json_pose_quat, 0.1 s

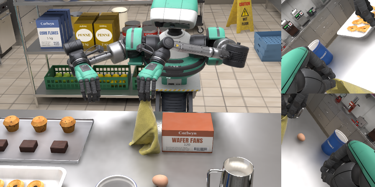R 591 -302 237, 23 14 -96, 79 55 27, 0, tips 15 41 123, 21 51 125, 4 51 125, -12 51 121, -27 53 109. L 586 -122 239, 24 -13 -96, -86 43 -27, 0, tips 14 -38 125, 20 -52 126, 4 -50 125, -12 -47 122, -28 -49 109. Camera 1702 -12 872, -87 -9 -48, -8 100 -4
{"right": {"position": [0.591, -0.302, 0.237], "rotation": [0.069, 0.461, 0.877, 0.117], "gripper": 0.000, "thumb": [0.015, 0.041, 0.123], "index": [0.021, 0.051, 0.125], "middle": [0.004, 0.051, 0.125], "ring": [-0.012, 0.051, 0.121], "little": [-0.027, 0.053, 0.109]}, "left": {"position": [0.586, -0.122, 0.239], "rotation": [0.070, -0.521, 0.843, -0.118], "gripper": 0.000, "thumb": [0.014, -0.038, 0.125], "index": [0.020, -0.052, 0.126], "middle": [0.004, -0.050, 0.125], "ring": [-0.012, -0.047, 0.122], "little": [-0.028, -0.049, 0.109]}}

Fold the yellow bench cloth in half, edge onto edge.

{"right": {"thumb": [0.016, 0.042, 0.123], "index": [0.021, 0.049, 0.125], "little": [-0.027, 0.052, 0.109]}, "left": {"thumb": [0.016, -0.054, 0.120], "index": [0.020, -0.042, 0.123], "middle": [0.004, -0.047, 0.124]}}
